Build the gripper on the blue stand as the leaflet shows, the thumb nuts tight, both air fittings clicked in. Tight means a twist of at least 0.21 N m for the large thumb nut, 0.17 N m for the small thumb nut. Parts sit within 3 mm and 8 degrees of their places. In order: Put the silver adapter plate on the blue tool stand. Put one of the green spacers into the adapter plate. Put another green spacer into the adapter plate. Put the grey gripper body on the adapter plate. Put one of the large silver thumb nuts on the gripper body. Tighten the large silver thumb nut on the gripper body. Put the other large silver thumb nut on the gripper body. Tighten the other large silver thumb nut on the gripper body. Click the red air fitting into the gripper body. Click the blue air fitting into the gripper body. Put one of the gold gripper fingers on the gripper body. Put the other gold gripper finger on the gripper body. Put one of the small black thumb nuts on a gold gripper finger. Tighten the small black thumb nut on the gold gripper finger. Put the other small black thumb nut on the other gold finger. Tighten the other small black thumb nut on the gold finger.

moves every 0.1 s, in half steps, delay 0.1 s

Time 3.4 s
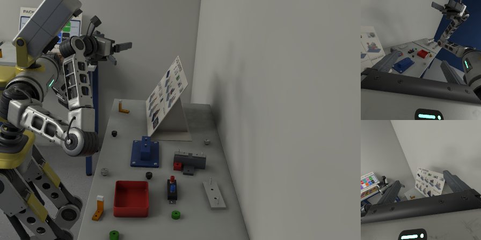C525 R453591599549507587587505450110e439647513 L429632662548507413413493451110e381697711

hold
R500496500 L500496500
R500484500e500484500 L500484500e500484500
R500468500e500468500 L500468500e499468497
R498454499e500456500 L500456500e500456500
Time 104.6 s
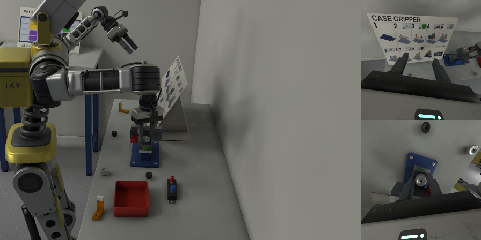C525 R483682590500600500421500439035e483598524 L459626697573567484478500402062e369640711

R500500500500396500500
R500500500500394500500e500500500
R500500500500394500500
R500500500500396500500
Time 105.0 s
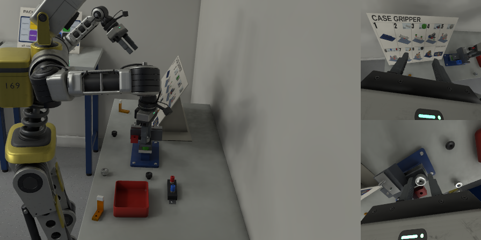C525 R483682590500600500486500401035e484599524 L459626697573567484478500402062e368640711

R500500500500396500500e500504496
R500500500500394500500
R500500500500394500500
R500500500500398500500e500502496
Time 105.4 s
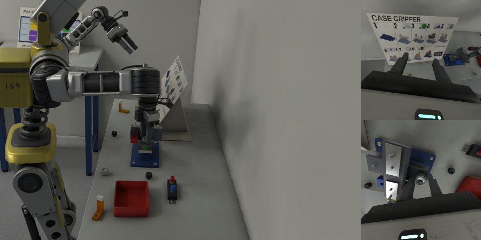C525 R483682590500600500567500426035e484601523 L459626697573567484478500402062e369640711

R501500498500430500500
R500500500500470500500
hold
hold
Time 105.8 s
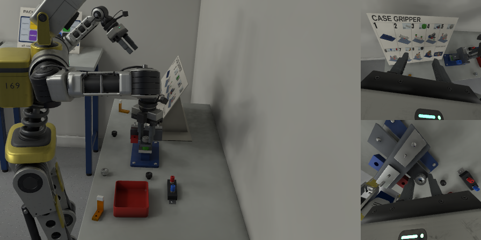C525 R483682590500600500587500450035e484601523 L459626697573567484478500402062e369640711

R500500500500502500465
hold
hold
hold
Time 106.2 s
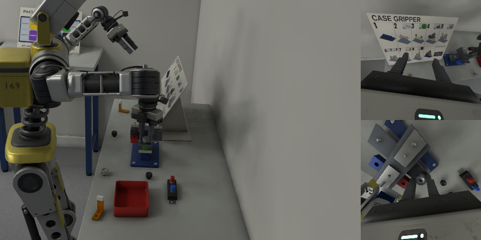C525 R483682590500600500586500450027e484601523 L459626697573567484478500402062e369640711

R500500500500502500500
R500500500500534500500
R500500500500576500500e499492502
R500500500500600500500
R500500500500604500500
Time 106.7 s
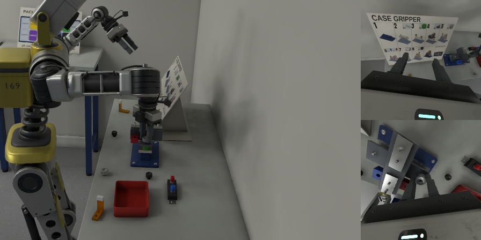C525 R483682590500600500563500422027e484600523 L459626697573567484478500402062e369640711

R500500500500604500500e500496500
R501500498500606500500
R501500498500606500500
R501500498500606500500e499492502
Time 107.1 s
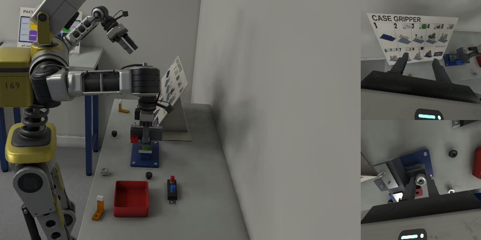C525 R483682590500600500491500400027e484600524 L459626697573567484478500402062e369640711

R501500498500604500500
R501500498500604500500
R501500498500606500500e499494502
R501500498500606500500
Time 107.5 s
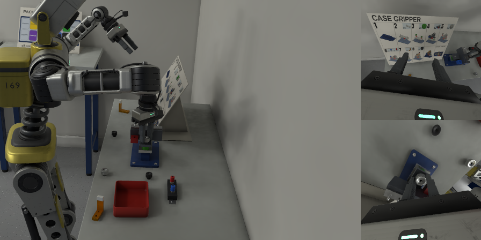C525 R483682591500600500424500435027e484599524 L459626697573567484478500402062e368640711

R501500498500606500500
R501500498500606500500e499494502
R499500497500604500500
R499500497500604500500e498490503
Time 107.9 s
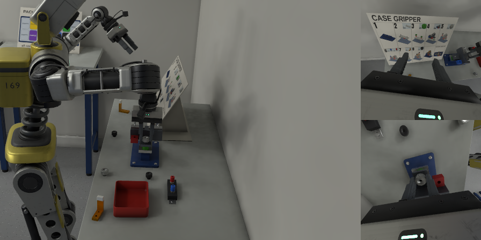C525 R483682591500600500400500507027e483598525 L459626697573567484478500402062e368640711

R499500497500606500500
R499500497499606502500
R499500497499606502500e498490503
R499500497500606500500
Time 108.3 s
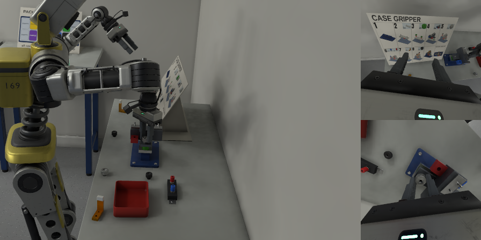C525 R483682591500600500440500580027e483596526 L459626697573567484478500402062e369640711

R499500497500606500500
R499498497500606500500e498490503
R501500498500606500500
R501500498500606500500e498488508
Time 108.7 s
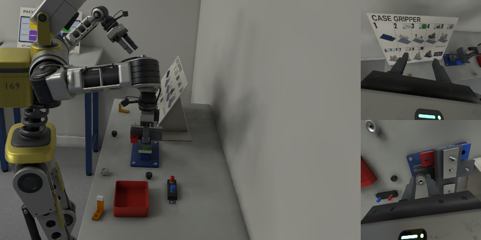C525 R483682590500600500503500600026e483594526 L459626697573567484478500402062e369640711

R501500498499608502500
R501500498499610502500
R501500498500608500500e497486510
R500500500500604500500
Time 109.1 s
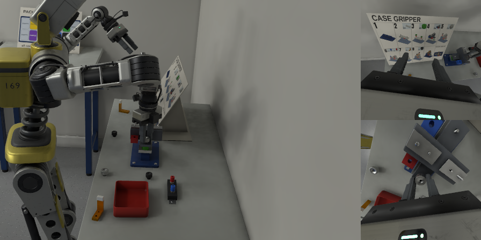C525 R483683590500600500572500570027e483593527 L459626697573567484478500402062e369640711

R499498502500574500500
R500498500500532500500
hold
hold
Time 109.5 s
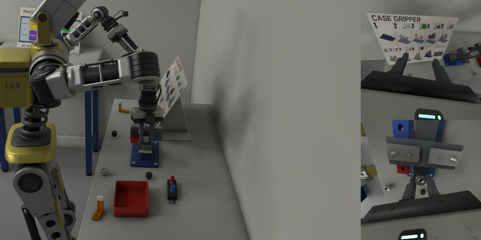C525 R483683590500600500594500535026e482591528 L459626697573567484478500402062e369640711

R500498500500502500510
R500498500500502500509
hold
hold
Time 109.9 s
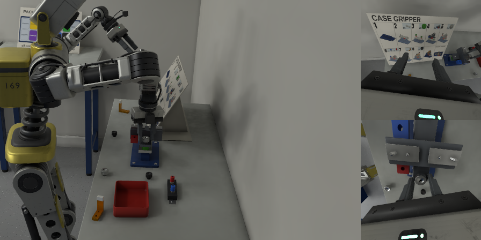C525 R483682590500600500594500534035e482590528 L459626697573567484478500402062e369640711

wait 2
R500478500
R501454498
R505438496511502502500
R512438491523506504503
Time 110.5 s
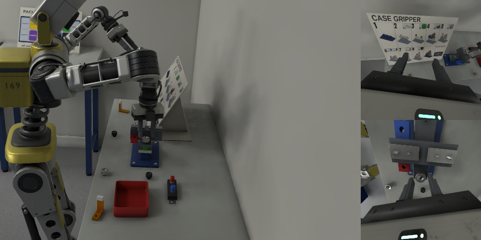C525 R484676590500600501594500534035e480587523 L459626697573567484478500402062e369640711

R518442485535508507500
R522450483542508508503
R524452482545510510500
R524452482546510513500
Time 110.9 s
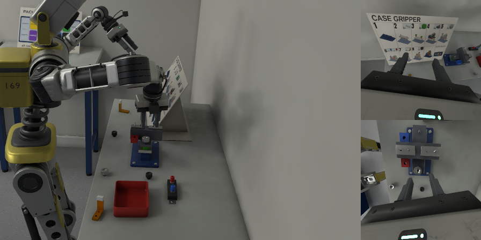C525 R487665587497597524596497528041e476589507 L459626697573567484478500402062e369640711

R523452481544508512500e456536417
R523452481544508512503
R522450483543508513500
R522454483539506513500
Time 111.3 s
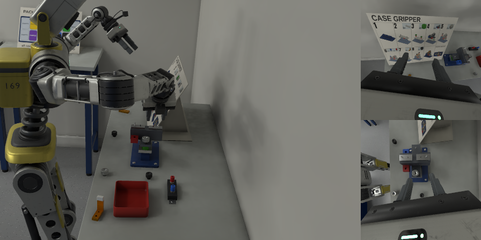C525 R492655583491583554598497521044e467597489 L459626697573567484478500402062e369640711

R517464487530504508500
R512476491520504505500
R505488496511502504500
hold
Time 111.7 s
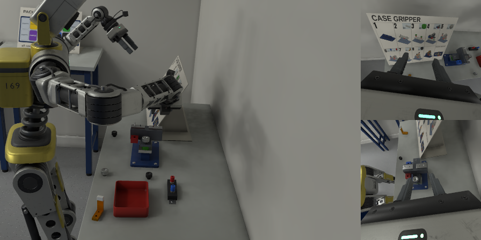C525 R496647580488568572599499517044e461603481 L459626697573567484478500402062e369640711

hold
B500500499
B500500489
B500500472
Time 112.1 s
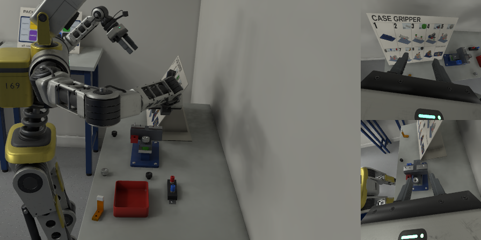C525 R496646580488567574599500516044e460604480 L460626697573567483478500402062e370640711

R501500498 L501500498 B500500455
R500500496 L502500497 B500500445
B500500445
B500500454
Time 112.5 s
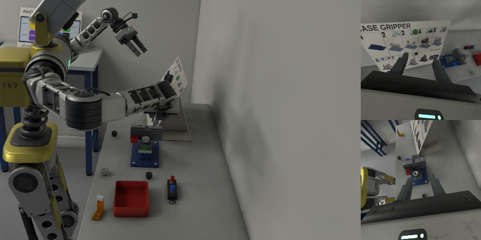C525 R494646567496567574600500505044e448604473 L472626687570567475467500406062e383640712

B500500471
R501500503
L498500503
R501500503
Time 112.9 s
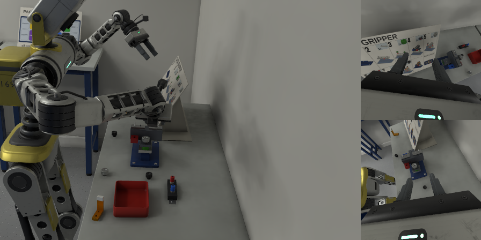C525 R492646557504567574600500495044e437604467 L481626678567567469458500409062e395640712

hold
hold
hold
hold
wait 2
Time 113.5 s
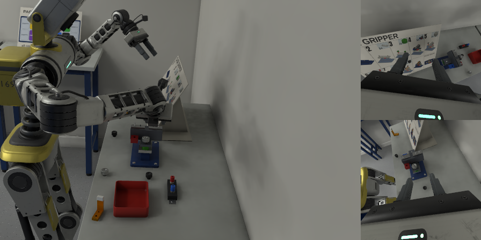C525 R492646557503567574600500496044e437604468 L481626679568567469458500409062e395640712

L501502498497500501500
L503508495494498503500
L505514491490496506500e507512495
L508520486484494507500e512518491
L511524481480494511500e515522490
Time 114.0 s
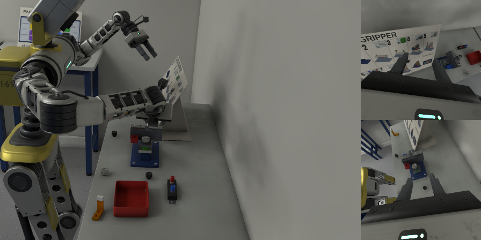C525 R492646557503567574600500496044e437604468 L481628678567567467460495409062e395641711

L512528475476492514500e516522488
L515532467472492516500e520528486
L517536459469492517500e524532482
L519540451467492520500e529534478
